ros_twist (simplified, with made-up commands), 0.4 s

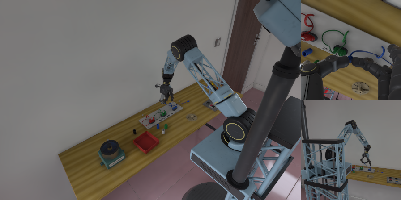R 763 -120 113, -4 15 -99, 34 -93 -15, 4, tips 0 -16 158, 30 95 176, 0 12 161, -30 95 176. Base. Camera -171 717 1051, 65 -48 -59, -62 -79 -5

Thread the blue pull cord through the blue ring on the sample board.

twist: {linear: {x: -0.015, y: 0.030, z: 0.020}, angular: {x: -0.02, y: -0.41, z: 1.71}}
gripper: {position: 0.000}
thumb: {thumb_x: 0.000, thumb_y: 0.000, thumb_z: 0.000}
index: {index_x: 0.000, index_y: 0.000, index_z: 0.000}
middle: {middle_x: 0.000, middle_y: 0.000, middle_z: 0.000}
ring: {ring_x: 0.000, ring_y: 0.000, ring_z: 0.000}
cmd_vel: {linear: {x: 0.000, y: 0.000}, angular: {z: 0.000}}
